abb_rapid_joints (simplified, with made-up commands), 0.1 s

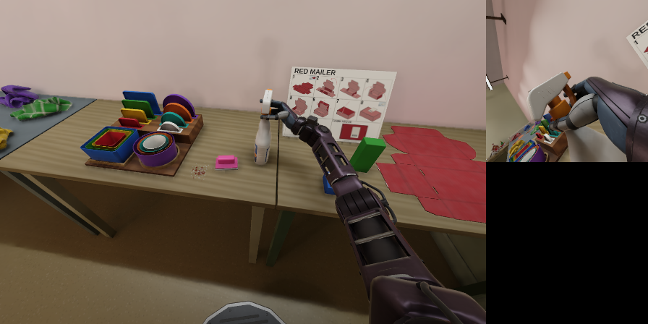R joints 53 28 -28 52 139 -46 -18, 678 -142 210, 11 99 1, 94 -11 34, 41, tips 17 10 107, 20 76 108, 3 50 101, -11 39 95, -17 34 82. Torso joints 574. Base. Head -6 45. Camera 134 -11 518, 70 -7 -71, -11 -99 0
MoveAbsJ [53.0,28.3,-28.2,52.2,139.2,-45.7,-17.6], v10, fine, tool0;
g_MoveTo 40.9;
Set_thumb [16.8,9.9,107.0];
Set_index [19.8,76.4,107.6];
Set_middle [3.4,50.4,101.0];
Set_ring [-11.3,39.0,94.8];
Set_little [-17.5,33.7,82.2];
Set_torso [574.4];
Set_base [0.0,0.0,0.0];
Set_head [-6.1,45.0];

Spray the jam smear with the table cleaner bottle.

MoveAbsJ [53.2,28.4,-28.4,52.2,139.1,-45.5,-17.3], v40, fine, tool0;
g_MoveTo 55.7;
Set_thumb [10.8,4.9,106.0];
Set_index [21.8,92.3,102.6];
Set_middle [4.4,60.4,102.0];
Set_ring [-14.3,52.0,100.9];
Set_little [-16.5,45.7,88.2];
Set_base [0.0,0.1,0.0];
